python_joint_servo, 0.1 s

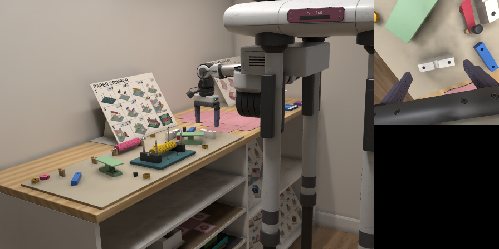R joints 90 100 -92 99 -80 86 -70, 638 -333 939, 0 1 -100, 98 -20 0, 103. Torso joints 642. Base. Camera -369 1233 1381, 56 -79 -23, -82 -57 -4
arm.servo_j([1.569, 1.741, -1.614, 1.728, -1.398, 1.496, -1.217])
arm.gripper.move(0.103)
torso.move(0.642)
base.move(0.000, 0.000, 0.000)

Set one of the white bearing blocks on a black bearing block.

arm.servo_j([1.566, 1.717, -1.651, 1.738, -1.436, 1.467, -1.206])
